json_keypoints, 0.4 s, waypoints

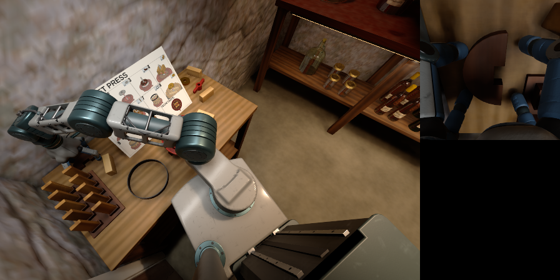R 531 456 24, -1 0 -100, -90 44 1, 94, tips 0 -51 157, 62 0 158, 0 61 158, -52 0 158. Base. Camera -5 129 739, 40 -25 -88, -52 -85 0
{"arm": {"points": [531.7, 456.1, 144.0, 581.8, 430.5, 23.7, 479.7, 480.8, 24.3], "thumb": [0.0, -51.4, 157.5], "index": [62.0, 0.0, 157.7], "middle": [0.0, 61.4, 157.7], "ring": [-51.8, 0.0, 157.6]}, "base": [0.0, 0.0, 0.000]}

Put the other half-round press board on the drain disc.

{"arm": {"points": [540.9, 459.3, 163.1, 591.7, 434.0, 43.0, 489.9, 485.1, 43.2], "thumb": [0.0, -51.2, 157.5], "index": [62.4, 0.0, 157.7], "middle": [0.0, 61.7, 157.7], "ring": [-51.8, 0.0, 157.0]}}
